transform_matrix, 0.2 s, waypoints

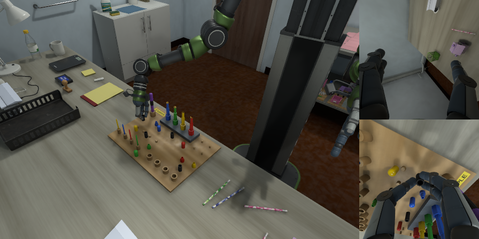R 468 -532 61, 0 0 -100, -93 -37 0, 6, tips 0 -13 145, 12 9 147, -12 10 147. L 546 221 406, 86 0 -51, -51 0 -86, 126, tips 0 75 145, 12 -74 147, -12 -74 147. Base. Camera 1047 142 775, -60 -46 -65, -60 80 -1
right matrix: 0.372 -0.928 -0.003 0.468 -0.928 -0.372 0.000 -0.532 -0.001 0.003 -1.000 0.061; gripper: 0.006; thumb: 0.000 -0.013 0.145; index: 0.012 0.009 0.147; middle: -0.012 0.010 0.147
left matrix: 0.001 -0.513 0.859 0.546 -1.000 0.000 0.002 0.221 -0.001 -0.859 -0.513 0.406; gripper: 0.126; thumb: 0.000 0.075 0.145; index: 0.012 -0.074 0.147; middle: -0.012 -0.074 0.147
base: 0.000 0.000 0.000

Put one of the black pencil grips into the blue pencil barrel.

right matrix: 0.372 -0.928 -0.003 0.467 -0.928 -0.372 0.000 -0.532 -0.001 0.003 -1.000 0.089; gripper: 0.000; thumb: 0.000 -0.009 0.143; index: 0.012 0.006 0.145; middle: -0.012 0.005 0.145
left matrix: 0.001 -0.512 0.859 0.546 -1.000 0.000 0.001 0.221 0.000 -0.859 -0.512 0.406
